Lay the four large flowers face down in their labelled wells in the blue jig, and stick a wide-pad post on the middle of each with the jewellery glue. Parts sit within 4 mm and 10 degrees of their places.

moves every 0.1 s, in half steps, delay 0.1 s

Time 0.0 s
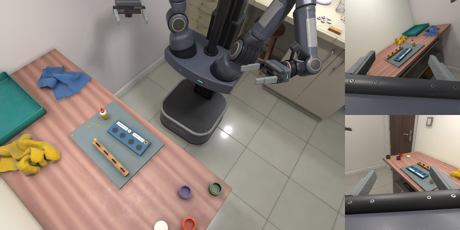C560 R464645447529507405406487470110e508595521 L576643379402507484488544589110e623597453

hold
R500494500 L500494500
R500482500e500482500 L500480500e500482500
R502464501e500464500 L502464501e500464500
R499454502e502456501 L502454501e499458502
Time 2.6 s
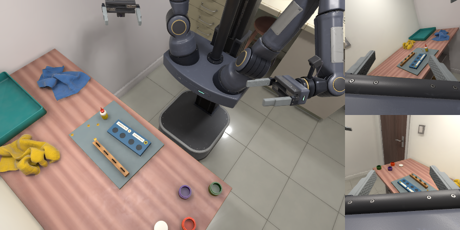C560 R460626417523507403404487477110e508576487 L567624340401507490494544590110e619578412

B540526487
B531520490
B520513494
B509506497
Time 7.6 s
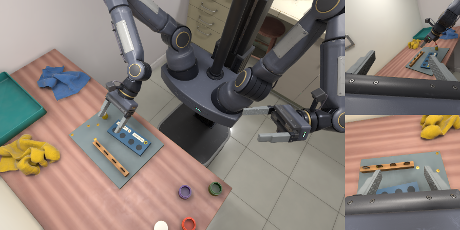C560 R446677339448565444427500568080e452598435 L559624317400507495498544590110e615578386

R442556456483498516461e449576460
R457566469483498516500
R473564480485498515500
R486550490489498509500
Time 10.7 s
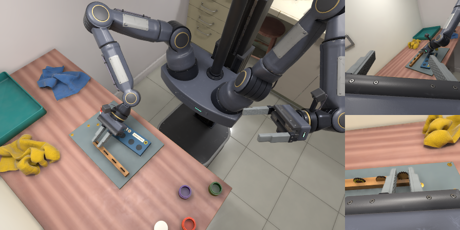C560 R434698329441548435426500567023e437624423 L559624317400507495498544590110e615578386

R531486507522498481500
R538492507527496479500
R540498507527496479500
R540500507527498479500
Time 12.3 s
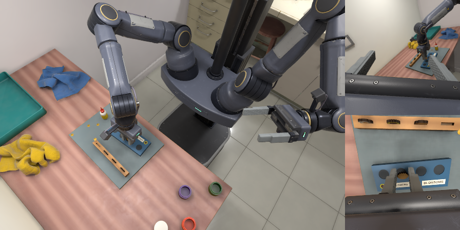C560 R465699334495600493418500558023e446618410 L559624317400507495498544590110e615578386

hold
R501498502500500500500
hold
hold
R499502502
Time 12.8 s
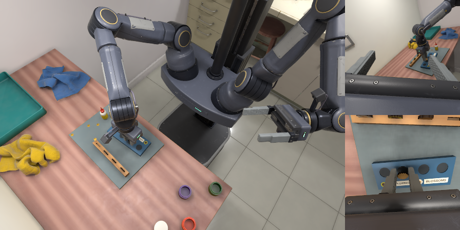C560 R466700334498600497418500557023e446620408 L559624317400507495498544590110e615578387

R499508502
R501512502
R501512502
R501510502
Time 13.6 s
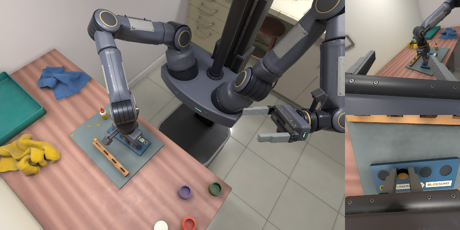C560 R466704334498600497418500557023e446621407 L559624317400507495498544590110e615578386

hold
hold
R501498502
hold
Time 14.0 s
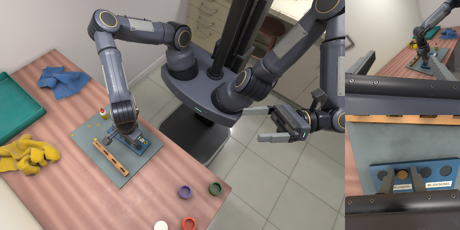C560 R466704334498600497418500557032e446621407 L559624317400507495498544590110e615578386

hold
hold
R500490500500500500503
R499480496
R496468476500504500500
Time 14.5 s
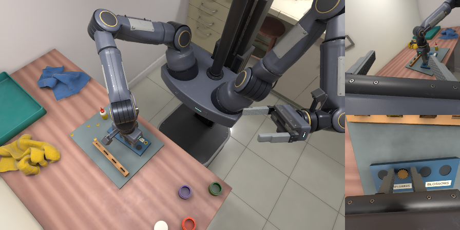C560 R466703334498600497418500557032e446621407 L559624317400507495498544590110e615578386

R492462454500506500500
R488468434500508500500
R488480420500510500500
R487490415500510500500
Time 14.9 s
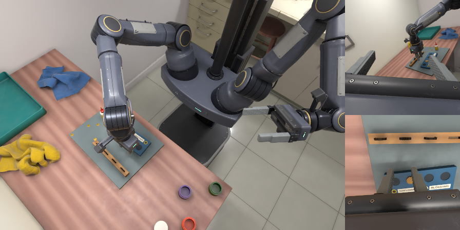C560 R464696322498600498421500562035e450622401 L559624317400507495498544590110e615578387

R486498417498508501500
R487504436498506501500
R492508456499504502500
R496506478
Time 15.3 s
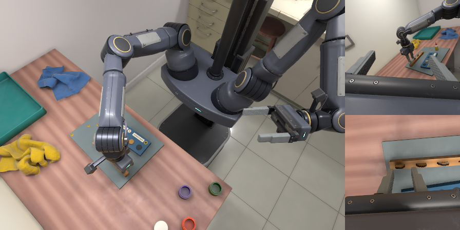C560 R461696306498600498425500566035e458630386 L559624317400507495498543590110e615578387

R499502496498502499500
R499498502
hold
hold
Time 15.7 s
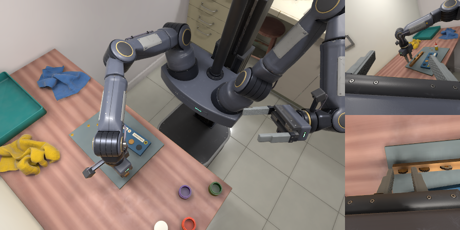C560 R461697304498600497426500567035e461632383 L560624317400507495498544590110e615578387

R499504502
R499510502
R499518504
R499522504
R499518502
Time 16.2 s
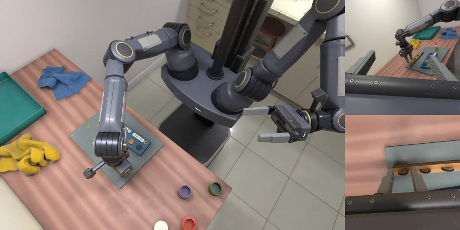C560 R461699304498600497426500567035e460633383 L560624317400507495498544590110e615578387

R499510502
R499504502
R499502502
hold
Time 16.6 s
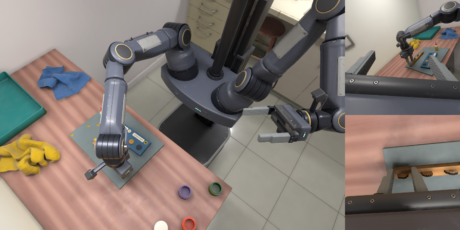C560 R461702304498600497426500567035e460634383 L560624317400507495498543590110e615578387

R499498502500498500486
hold
hold
hold
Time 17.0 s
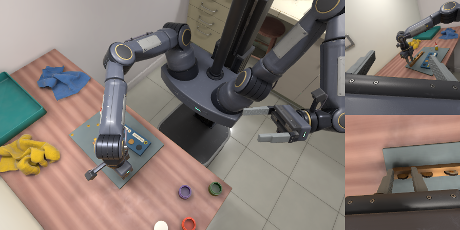C560 R461703304498600497425500566035e460635383 L560624317400507495498544590110e615578387

hold
hold
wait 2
R499490504
R501480504499500502500
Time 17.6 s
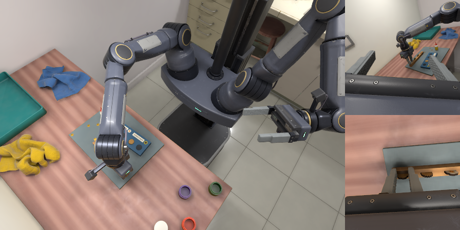C560 R461702304498600497425500566023e460635383 L560624317400507495498544590110e615578387

R500472508497500503500
R496470515492500506500
R489474530484498512500
R485482544476496518500
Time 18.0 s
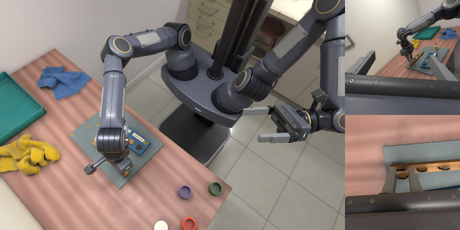C560 R460697306494600493425500566023e458630386 L560624317400507495498543590110e615578387

R483490551473498521500e459448580
R485494554473498521500
R485496552473496521500
R485496552473496521500
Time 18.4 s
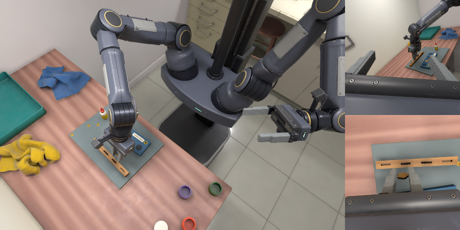C560 R456695317478594473423501564023e450618403 L559624317400507495498544590110e615578386

R485498554473496521500
R484498556473496521500
R487500554473496521500
R487502554473496521500e495484546
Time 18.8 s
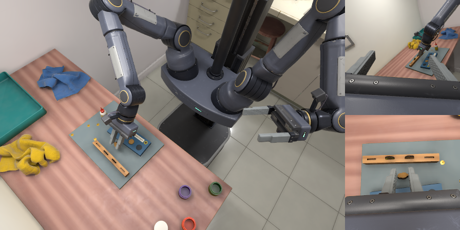C560 R453694326466583456422501562023e450607417 L559624317400507495498544590110e615578386

R485504554473496521500e482502543
R485506554473496521500
R486508550473496521500
R487510546471496521500
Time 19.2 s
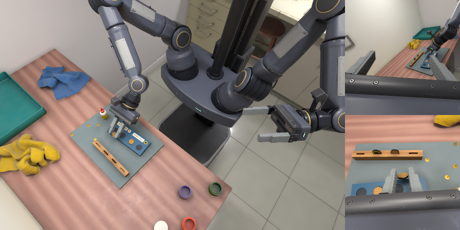C560 R449696340455563437419500559023e447607426 L559624317400507495498544590110e615578386

R490508535476498518500
R493508525484498514500
R496506513491498508500
hold
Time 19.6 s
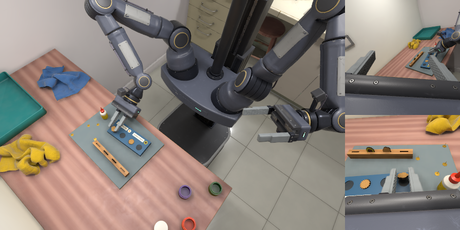C560 R447698347450548428418500557023e439616431 L559624317400507495498544590110e615578386

hold
R502502501
R502506501
R502510499
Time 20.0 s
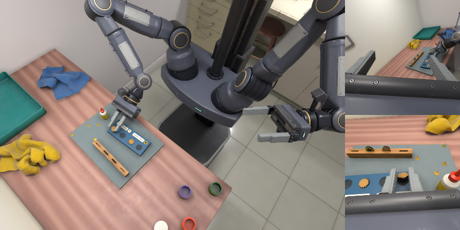C560 R447699347449547428418500557023e439617431 L559624317400507495498544590110e615578386

R502512499
R502510501
R499508502
hold
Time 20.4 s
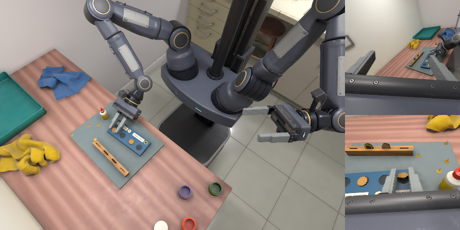C560 R448701346449547428418500557023e437620429 L559624317400507495498544590110e615578386

R499502502500500500509
hold
hold
hold
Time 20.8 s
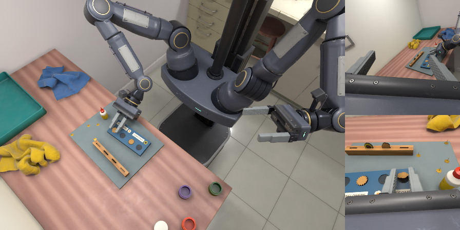C560 R448702346450547427418500557023e437621429 L559624317400507495498544590110e615578386

hold
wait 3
R502492501
R501484496500502500503
R499472483500504500500
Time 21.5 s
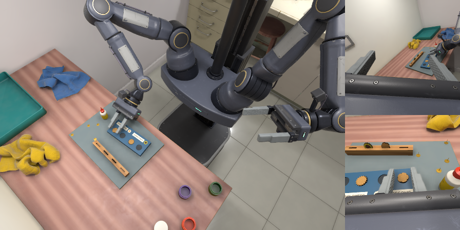C560 R447701346449547428418500557032e437620429 L559624317400507495498544590110e615578386

R493464467500506500500
R490466447500508500500
R489476430500508500500
R487486421500510500500
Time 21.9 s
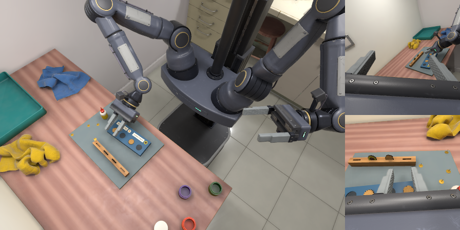C560 R446695339446547430421500561035e441616426 L559624317400507495498544590110e615578386

R486496425498510499500
R491504445498506499500
R494506463500504500500
R497504482
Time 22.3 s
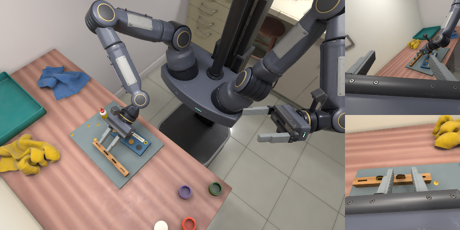C560 R443694323442547433425500566035e443619414 L559624317400507495498543590110e615578386

hold
hold
hold
R499504502
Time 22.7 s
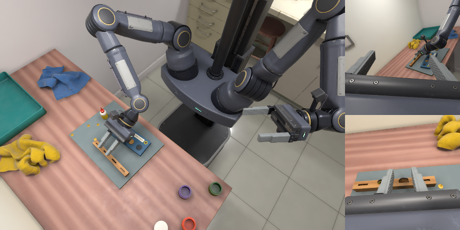C560 R442695321441547434425500566035e443620412 L559624317400507495498544590110e615578386

R501512502
R501518502
R501522502
R499518502
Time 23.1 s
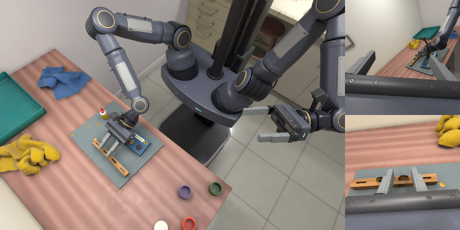C560 R443698321442547434425500566035e443622411 L559624317400507495498544590110e615578386

R499512502
hold
R499500502
R499500502499500502486
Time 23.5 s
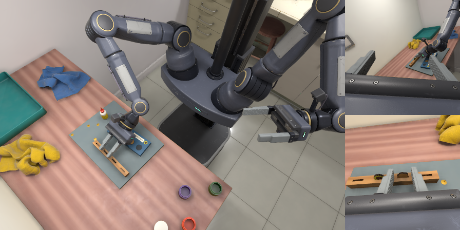C560 R442701321441547434425500566035e442625410 L559624317400507495498544590110e615578386

hold
R502498501
hold
hold
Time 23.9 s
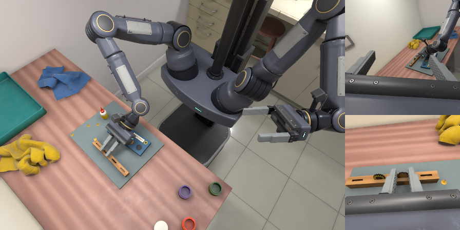C560 R442701321441547434425500566023e442625410 L559624317400507495498544590110e615578386

hold
R501490502
R501480502
R503474505503500497500
R506472508509500492500
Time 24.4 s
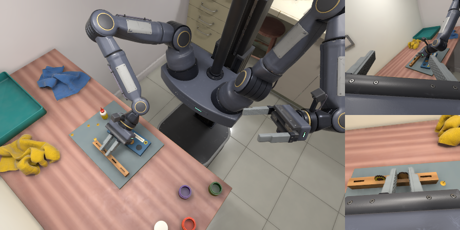C560 R442699321441547434425499566023e442623411 L559624317400507495498544590110e615578386

R508478515516498488500
R513486520522498481500
R516492525527498479500
R518496526527496479500
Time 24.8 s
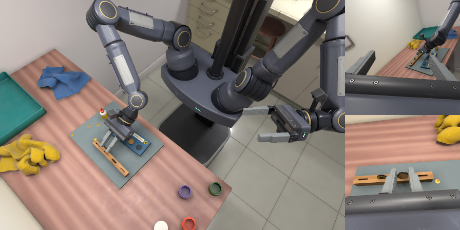C560 R444695323446559439425499566023e445615415 L559624317400507495498544590110e615578386

R518498526527496477500
R517500528529496477500
R518502526529496479500
R518504526527498479500
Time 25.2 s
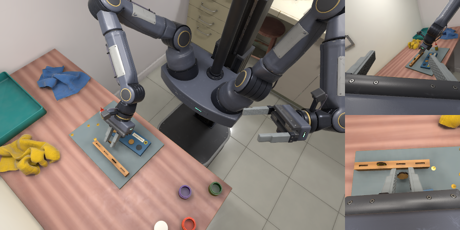C560 R447694328458576451423498564023e448608420 L559624317400507495498544590110e615578386

R517506528527498477500
R517508528527496477500
R520508526527496477500
R520510526529496479500
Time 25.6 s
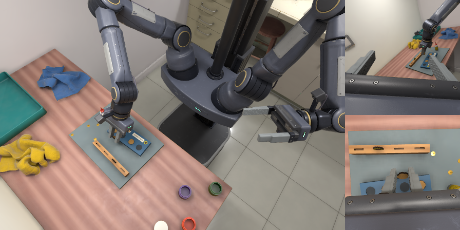C560 R452695334475592470421499561023e447609421 L559624317400507495498544590110e615578386

R516514525529496479500
R516516523527496479500
R512514518522498481500
R507512512516498488500
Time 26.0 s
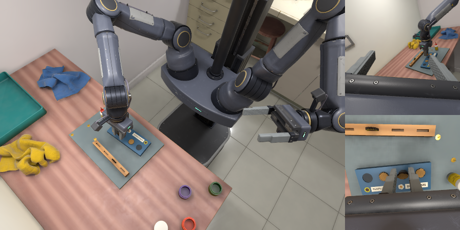C560 R455698339492599490419499558023e445614418 L559624317400507495498544590110e615578386

R504506507508500494500
hold
hold
R499504502
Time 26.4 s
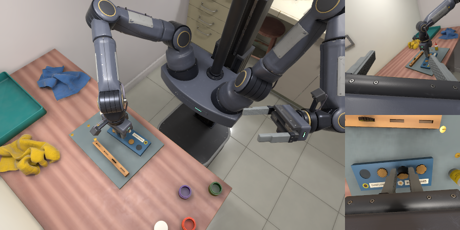C560 R456700341498600497418500558023e444617416 L559624317400507495498544590110e615578386

R499508502
R501512502
R501514502
R499512502
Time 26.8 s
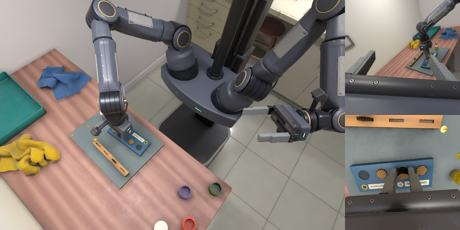C560 R456702341498600497418500558023e444617415 L559624317400507495498544590110e615578386

R499508502
R502504501
R502502501500498500509
hold
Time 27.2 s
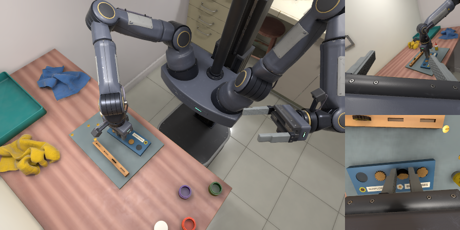C560 R456704341498600497418500558023e443618415 L559624317400507495498544590110e615578386

hold
hold
hold
hold
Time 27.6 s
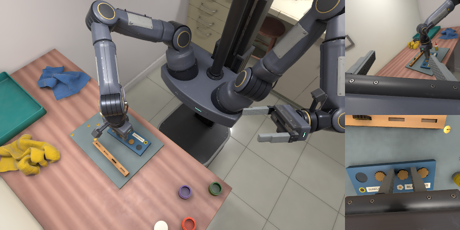C560 R456704341498600497418500557032e443618414 L559624317400507495498543590110e615578386

R500490500
R499482496500502500500
R497470480500504500503
R494462461500506500500
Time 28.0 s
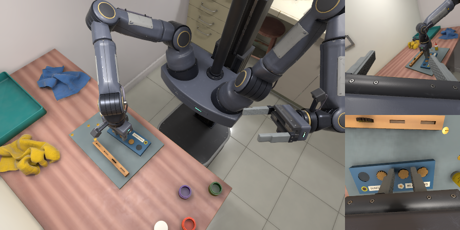C560 R456702340498600497419500558032e444618414 L559624317400507495498544590110e615578386

R491466437500508500500
R487476421500508500500
R487488415499510502500
R488498420498510501500
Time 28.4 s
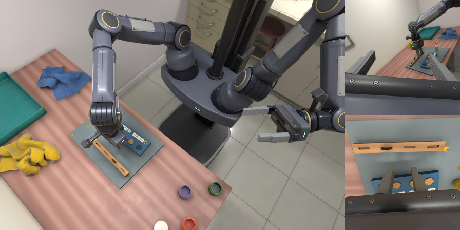C560 R454696327498600498421500562035e448620405 L559624317400507495498544590110e615578386

R488504438498506501500
R491508460499504502500
R497504480
R500500494
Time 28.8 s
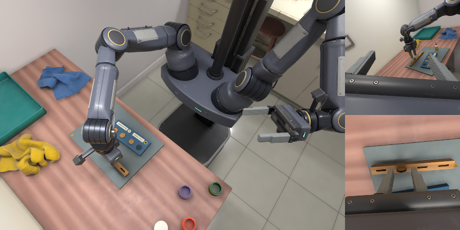C560 R452697312497600498425499566035e453627392 L559624317400507495498544590110e615578386

hold
hold
R501506502
R501512502
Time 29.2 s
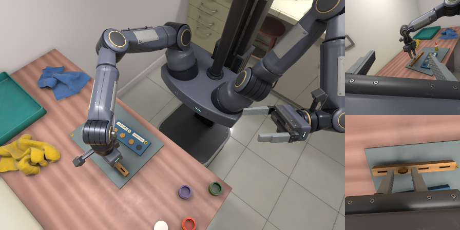C560 R451697312497600497425499566035e454628391 L559624317400507495498544590110e615578386

R499518502
R499522502499500498500
R499518502
R499510502
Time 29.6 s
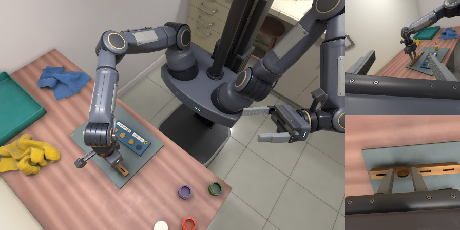C560 R451702312498600497425500566035e453630391 L559624317400507495498544590110e615578386

R501504502
R501502502
hold
R499500502500500500486
hold
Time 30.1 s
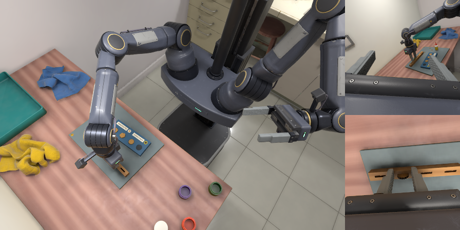C560 R451703312498600497425501566035e453631391 L559624317400507495498544590110e615578386

R501498502
hold
hold
hold
R499490502
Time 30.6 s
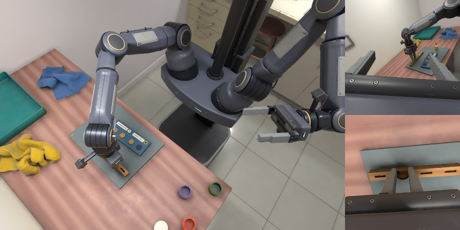C560 R451703312498600497425501566023e453631391 L559624317400507495498544590110e615578386

R501480502
R505472505497500503500
R507470506492500506500
R513474512484498512500
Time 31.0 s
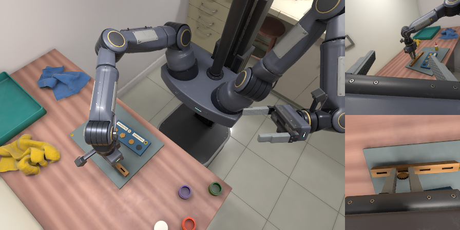C560 R452698312496600495425500566023e453628392 L559624317400507495498544590110e615578386

R520482516478498519500
R526490520473498521500e493452548
R529494521471496523500e498454545
R529494521471496521500
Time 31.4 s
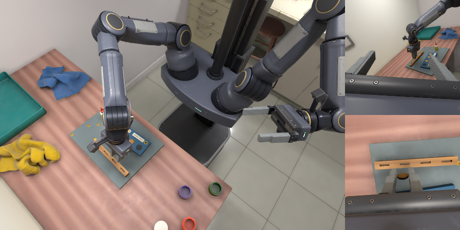C560 R457695315482596478424501565023e452619401 L559624317400507495498544590110e615578386

R527496520473496521500
R529498523473496521500
R531498523473496521500
R529500521473498521500
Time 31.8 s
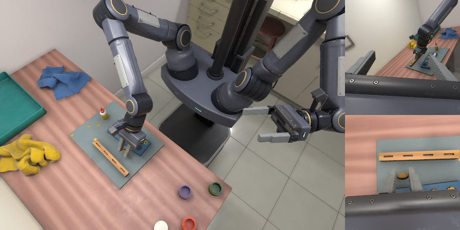C560 R463695320468585458422502562023e454608408 L559624317400507495498544590110e615578386

R529502521473498521500
R527504520473496521500
R527504520471496523500
R527508520471496523500
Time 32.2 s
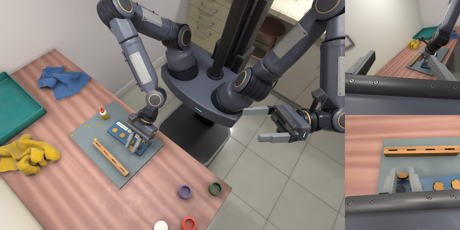C560 R469696324457568441420501560023e459604407 L559624317400507495498543590110e615578386

R524510517473498521500
R520510512477498516500
R514508508482498512500
R507504506
